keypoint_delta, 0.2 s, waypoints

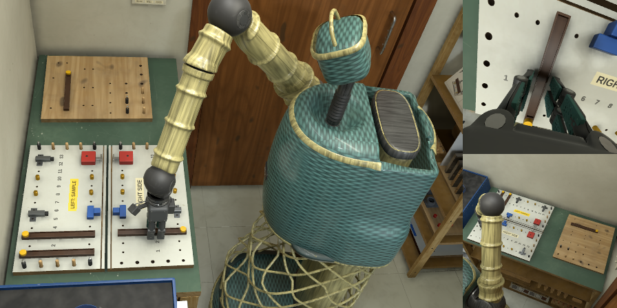R -33 1431 1020, -1 100 0, -13 0 99, 32. Base. Camera 1472, 10 72 69, 99 -14 0

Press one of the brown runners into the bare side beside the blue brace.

R500495500 B500500500
